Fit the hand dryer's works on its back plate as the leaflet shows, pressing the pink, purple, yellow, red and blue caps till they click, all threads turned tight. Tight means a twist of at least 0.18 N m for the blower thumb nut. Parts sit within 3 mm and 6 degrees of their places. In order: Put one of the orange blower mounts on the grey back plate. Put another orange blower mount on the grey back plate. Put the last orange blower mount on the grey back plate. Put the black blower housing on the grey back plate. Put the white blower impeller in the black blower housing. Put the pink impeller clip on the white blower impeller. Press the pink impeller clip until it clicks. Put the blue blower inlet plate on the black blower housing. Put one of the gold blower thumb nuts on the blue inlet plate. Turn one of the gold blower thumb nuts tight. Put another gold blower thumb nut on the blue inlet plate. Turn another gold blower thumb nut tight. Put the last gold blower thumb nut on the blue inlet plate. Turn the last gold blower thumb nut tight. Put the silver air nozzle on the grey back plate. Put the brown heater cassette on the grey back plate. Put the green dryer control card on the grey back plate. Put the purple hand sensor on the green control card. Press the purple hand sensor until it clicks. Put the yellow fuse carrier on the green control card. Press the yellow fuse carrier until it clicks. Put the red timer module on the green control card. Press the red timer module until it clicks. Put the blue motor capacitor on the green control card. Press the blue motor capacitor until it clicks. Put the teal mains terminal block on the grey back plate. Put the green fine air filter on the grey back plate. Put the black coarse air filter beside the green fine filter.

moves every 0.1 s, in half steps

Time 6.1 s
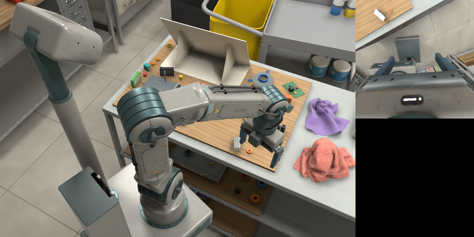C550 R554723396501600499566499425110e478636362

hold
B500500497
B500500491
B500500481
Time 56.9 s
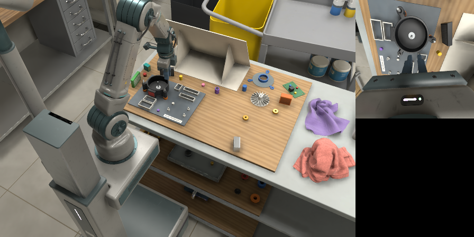C550 R482771535500600500528500596014e464649477

R604506483500500500516
R604504483
R604504483
R604504483
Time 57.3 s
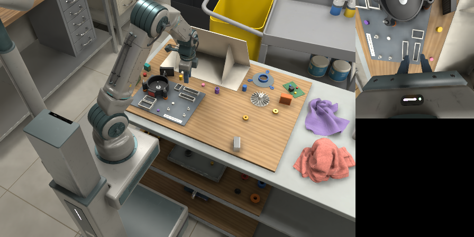C550 R505772532500600500528500596030e475653475

R604506483
R604506483
R604506483500502500500
R604504483
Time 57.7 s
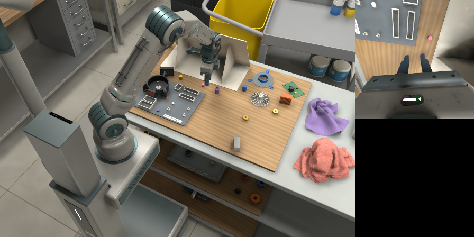C550 R528773528500600500528500596030e486660473

R604504483
R604504483
R604506485
R604506485
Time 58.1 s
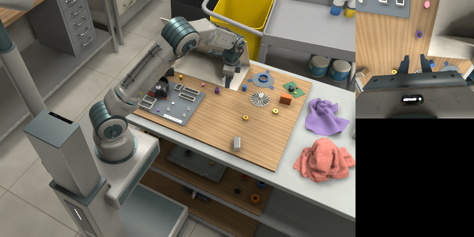C550 R551774524500600500529500596030e498669472

R604506483
R604504483
R602506483
R598514485
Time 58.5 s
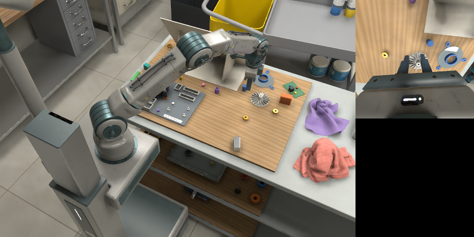C550 R574775521499600500529500596030e508684472

R588524487
R556536492
R522540497
R502524502
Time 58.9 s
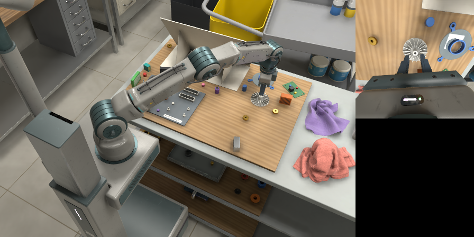C550 R587782519499600500529500596030e515699473

R500508502
hold
hold
R498514500
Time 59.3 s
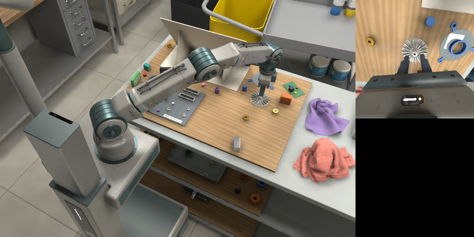C550 R587783519500600500529500596030e515699474

R498530500
R500536500
R500530500
R498516500
